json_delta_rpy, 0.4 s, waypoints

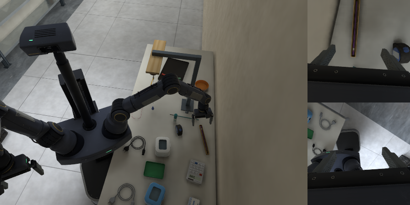R 371 -245 580, 0 0 -100, 0 -100 0, 110. L 226 714 129, 25 0 -97, -34 -94 -9, 110. Base. Camera 778 74 1334, -56 27 -79, 41 91 2

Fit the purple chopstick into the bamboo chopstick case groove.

{"done": true}
